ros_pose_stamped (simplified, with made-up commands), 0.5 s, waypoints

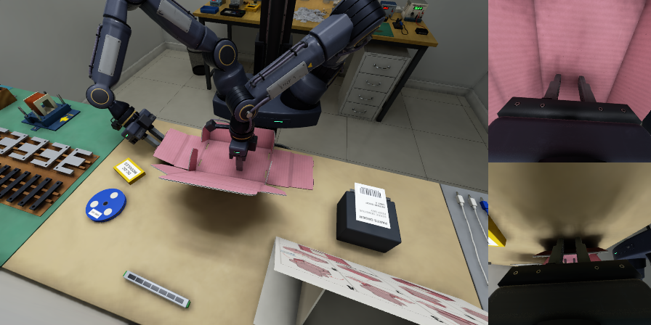R 421 -330 17, 5 67 -74, -100 6 0, 22. L 455 -57 15, 0 0 -100, -100 7 0, 34. Base. Camera 906 7 554, -64 -8 -76, -14 99 2
right_pose: {position: {x: 0.4208, y: -0.3303, z: 0.0167}, orientation: {x: -0.639, y: 0.680, z: 0.245, w: 0.263}}
right_gripper: {position: 0.0222}
left_pose: {position: {x: 0.4551, y: -0.0567, z: 0.0147}, orientation: {x: 0.682, y: -0.731, z: 0.000, w: 0.000}}
left_gripper: {position: 0.0338}
base: {forward: 0.0000, left: 0.0000, turn_left: 0.000}

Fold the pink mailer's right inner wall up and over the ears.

right_pose: {position: {x: 0.4214, y: -0.3256, z: 0.0256}, orientation: {x: -0.707, y: 0.616, z: 0.210, w: 0.275}}
right_gripper: {position: 0.0220}
left_pose: {position: {x: 0.4534, y: -0.0566, z: 0.0004}, orientation: {x: 0.682, y: -0.731, z: -0.002, w: 0.003}}
left_gripper: {position: 0.0350}
base: {forward: 0.0000, left: -0.0001, turn_left: 0.000}
